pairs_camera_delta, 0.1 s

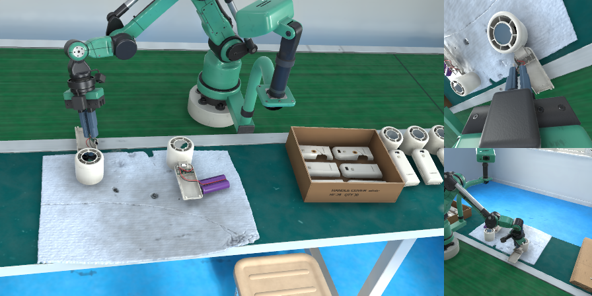R -288 -36 1135, 7 93 37, -98 0 19, 5. Camera 833, 15 -74 -65

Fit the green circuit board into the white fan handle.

position x=-4 y=+1 z=+1 rotation rx=-3.8 ry=-0.1 rz=-5.5 grip=+1
